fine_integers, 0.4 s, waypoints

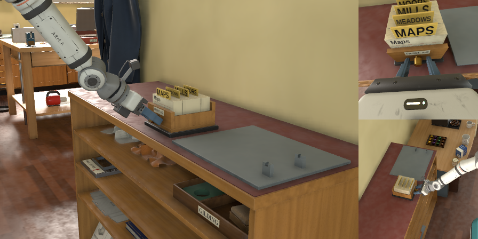R 736 -9 41, 77 -13 -63, -16 -99 0, 44. Base. Camera 51 -933 354, 62 74 -27, 76 -65 0
73645,-878,4072,27658,-2223,13151,4395,0,0,0

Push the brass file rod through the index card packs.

71424,-437,6463,27660,-2229,13155,4395,-7,0,0
